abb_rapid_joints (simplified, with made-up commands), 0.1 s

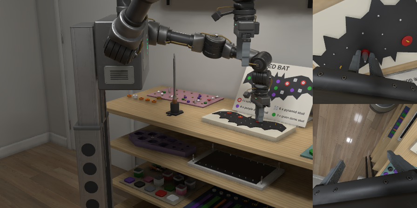R joints -27 142 34 98 -77 44 131, 477 -416 450, 0 0 -100, 0 100 0, 110. L joints 80 1 -108 29 -73 11 138, 662 173 46, 0 0 -100, -28 96 0, 22. Torso joints 781. Base. Camera 286 -1647 679, -6 95 -29, 100 6 -2
T_ROB_R: MoveAbsJ [-26.8,142.2,33.9,97.7,-77.0,43.6,130.8], v10, fine, tool0;
T_ROB_R: g_MoveTo 110.0;
T_ROB_L: MoveAbsJ [80.3,0.8,-108.2,28.6,-72.6,10.8,137.6], v10, fine, tool0;
T_ROB_L: g_MoveTo 21.8;
Set_torso [781.0];
Set_base [0.0,0.0,0.0];

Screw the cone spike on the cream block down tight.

T_ROB_L: MoveAbsJ [80.3,0.7,-108.3,28.6,-72.5,10.9,137.5], v10, fine, tool0;
T_ROB_L: g_MoveTo 0.0;
